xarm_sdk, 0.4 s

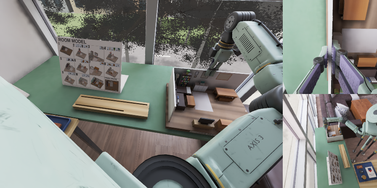R 849 2 144, 0 0 -100, -91 -42 0, 5. Base. Head 34 48. Camera 221 44 514, 55 37 -74, 56 -83 0
arm.set_servo_cartesian([849.0, 1.8, 143.8, -179.8, -0.2, -65.3])
arm.set_gripper_position(39)
base.move(0.0, 0.0, 0.0)
head.move(34.0, 48.0)

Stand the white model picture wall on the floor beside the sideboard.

arm.set_servo_cartesian([848.9, 2.0, 144.0, -179.8, -0.2, -65.3])
arm.set_gripper_position(147)
head.move(33.9, 48.0)
